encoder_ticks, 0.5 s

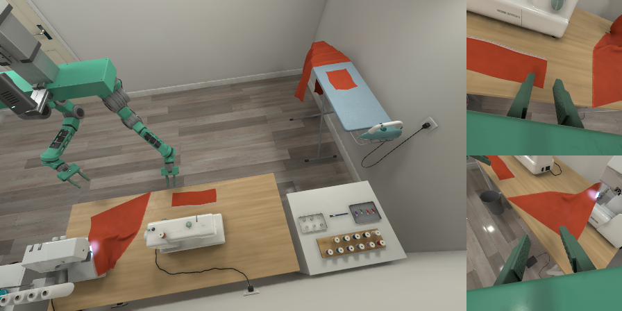R joints 8 -68 48 117 69 -77 115, 345 -123 202, 57 59 -57, 82 -46 35, 55. L joints 42 -47 48 85 67 -65 135, 416 411 87, 81 -10 -57, -8 -100 5, 35. Torso joints 397. Base. Camera 938 821 1377, -47 4 -88, 15 99 -4
2141,1278,2589,3379,2829,1166,3358,55,2528,1517,2592,3018,2805,1313,3578,35,397,0,0,2048

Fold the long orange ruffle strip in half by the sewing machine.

2151,1278,2521,3437,2788,1222,3654,55,2493,1526,2575,3007,2748,1406,3567,35,397,0,0,2048
